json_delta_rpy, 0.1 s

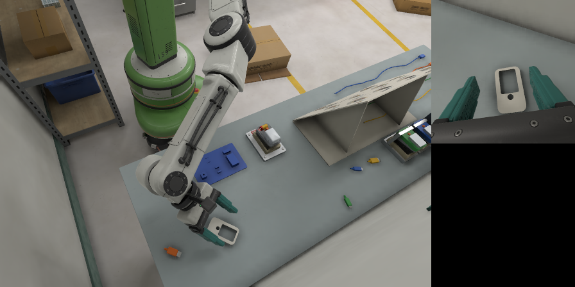R 858 -469 849, 69 28 -66, 37 -93 -1, 76. Camera 926 -626 1499, -33 40 -85, 70 71 7

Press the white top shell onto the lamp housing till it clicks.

{"arm": {"position": {"x": 0.1, "y": 0.1, "z": 0.0}}}
